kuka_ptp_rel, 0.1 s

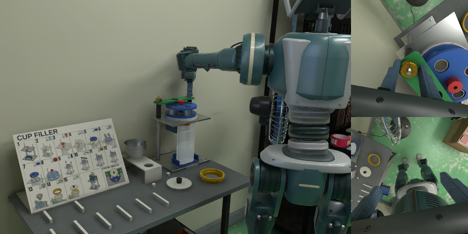R joints 144 17 -92 94 143 -99 81, 288 -12 674, 0 0 -100, 0 -100 0, 110. L joints 77 54 -72 54 79 -92 -89, 544 494 335, 0 0 -100, -100 -3 0, 34. Torso joints 501. Base. Camera -1196 254 705, 95 17 -27, 18 -98 3

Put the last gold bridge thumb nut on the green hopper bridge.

L: PTP_REL {A1 -0.01, A2 -0.02, A3 0.01, A4 -0.03, A5 0.00, A6 0.00, A7 -0.30}
L: GRIP(39.6)
